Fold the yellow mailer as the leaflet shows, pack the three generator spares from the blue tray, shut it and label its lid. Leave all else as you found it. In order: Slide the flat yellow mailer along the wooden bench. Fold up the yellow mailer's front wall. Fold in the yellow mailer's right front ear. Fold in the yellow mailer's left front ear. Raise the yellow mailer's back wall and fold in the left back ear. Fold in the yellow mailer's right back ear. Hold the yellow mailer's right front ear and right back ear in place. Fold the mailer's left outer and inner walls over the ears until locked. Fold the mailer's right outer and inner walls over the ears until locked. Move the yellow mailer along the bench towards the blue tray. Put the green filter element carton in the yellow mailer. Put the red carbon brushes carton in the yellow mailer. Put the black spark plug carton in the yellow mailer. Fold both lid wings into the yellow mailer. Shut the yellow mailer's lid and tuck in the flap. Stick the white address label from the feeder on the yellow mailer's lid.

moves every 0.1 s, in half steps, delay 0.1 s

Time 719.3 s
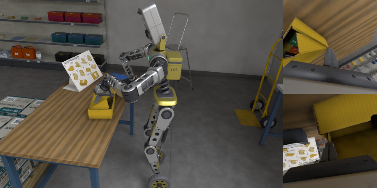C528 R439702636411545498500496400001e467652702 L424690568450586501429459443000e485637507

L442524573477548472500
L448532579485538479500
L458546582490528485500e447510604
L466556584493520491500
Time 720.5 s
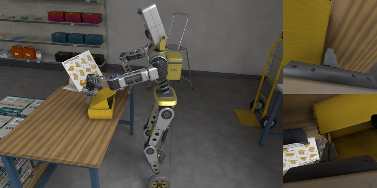C528 R439702636411545498500496400001e467652702 L401716605479598500402479498000e462645555

R533484515497486489500 L503522499
R554474530493474480500e524448577 L501506498
R543478542486466477477
R519488546478464478500
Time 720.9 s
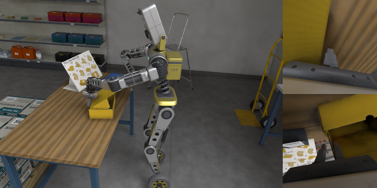C528 R445699640415552489509494401025e470647711 L401720605479598500402479498000e462648556

R511492544477468472500
R516486528481478461500
R519480511489488449500e535416535
R521476501492494447500e513416510 Le500502500
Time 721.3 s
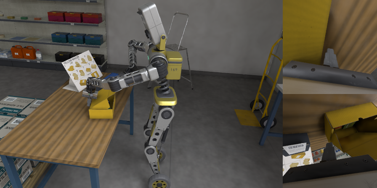C528 R448697648430563466526478406000e486631734 L401720605479598500402479498000e462648556

R519476500495496450500e504422500
R520480502495496453500e501426491
R522478499495498453500e497434486
R524474491497500451500e494456487
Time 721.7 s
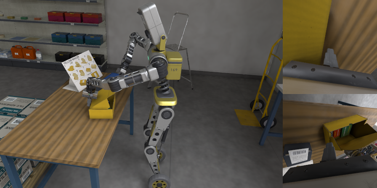C528 R453691649462583459519463409000e488614735 L401720605479598500402479498000e462648556

R529472482498500452500e488486488
R533470476498500450500e483510490
R542462465496500437500e468512479
R546454451495498427500
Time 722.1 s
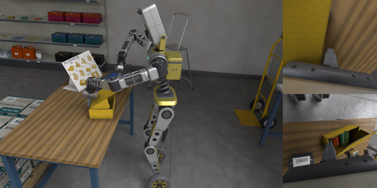C528 R458685646492590457505457410000e486609732 L401720605479598500402479498000e462648556

R530456430495500422500
R511462411498502422500
R497466400498502422500
R491468406497500431500
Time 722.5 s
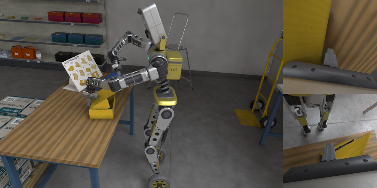C528 R464676632540580455482459411000e472612719 L402720605479598500402479498000e462648556

R493480442497500459500
R498494480498502485500
hold
hold
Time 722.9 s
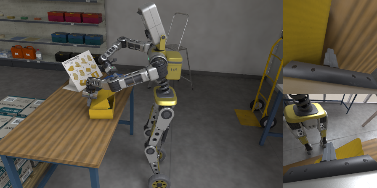C528 R463672619564562455469467411000e463619705 L401720605479598500402479498000e462648556

R498504476502500501500e491520483 L502500501
R499508451e484526465 L504498500
R501510440
R501510444e485520459 Le501502498
